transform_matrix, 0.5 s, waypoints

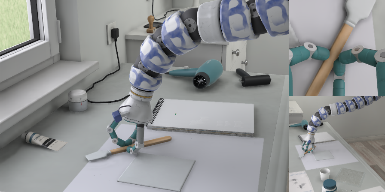R 780 -561 754, 28 -3 -96, 40 -91 14, 10, tips 0 -21 133, 10 7 131, -3 6 133. Camera 761 540 1300, -3 -94 -34, -100 4 -2
matrix: 0.874 0.399 0.276 0.780 0.421 -0.907 -0.025 -0.561 0.240 0.138 -0.961 0.754; gripper: 0.010; thumb: 0.000 -0.021 0.133; index: 0.010 0.007 0.131; middle: -0.003 0.006 0.133

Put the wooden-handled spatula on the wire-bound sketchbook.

matrix: 0.874 0.398 0.280 0.774 0.422 -0.906 -0.030 -0.568 0.242 0.144 -0.960 0.771; gripper: 0.000; thumb: 0.000 -0.011 0.128; index: 0.002 0.001 0.125; middle: 0.007 -0.004 0.123
